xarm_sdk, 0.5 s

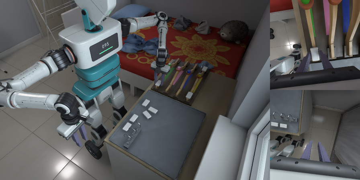R 398 -404 1029, 0 0 -100, 17 -99 0, 26. L 317 316 834, 0 0 -100, 99 15 0, 42. Base. Camera 871 -559 1772, -48 53 -70, 75 66 -2
right.set_servo_cartesian([398.2, -403.6, 1028.6, -179.9, 0.1, 9.8])
right.set_gripper_position(173)
left.set_servo_cartesian([316.8, 316.5, 834.5, 179.8, 0.0, 98.8])
left.set_gripper_position(277)
base.move(0.0, 0.0, 0.0)

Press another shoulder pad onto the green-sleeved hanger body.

right.set_servo_cartesian([398.2, -403.6, 1028.3, -179.9, 0.1, 9.8])
left.set_servo_cartesian([339.7, 260.0, 857.1, 179.9, 0.0, 98.8])
base.move(-0.1, 0.1, 0.0)
